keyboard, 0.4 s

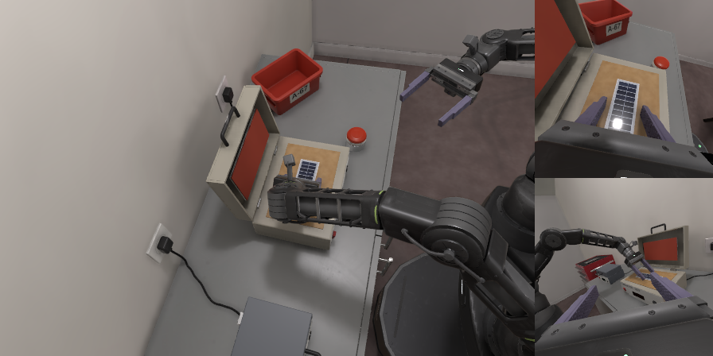R 306 783 616, -78 12 -61, -61 8 79, 110. L -4 930 508, 17 77 62, 96 0 -27, 72. Camera 1865, -10 87 49, 99 12 0

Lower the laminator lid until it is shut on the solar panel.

L> a10 r43 w2 k1 q1 j5 x40
